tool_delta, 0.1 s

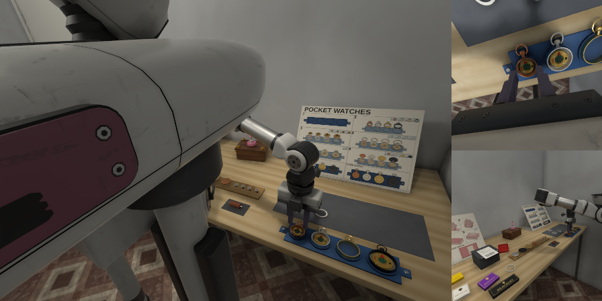R 162 492 458, 0 100 0, 83 0 -56, 33. Base. Camera 548, -5 45 89, 99 11 0

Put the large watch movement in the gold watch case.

R500500482500500500500
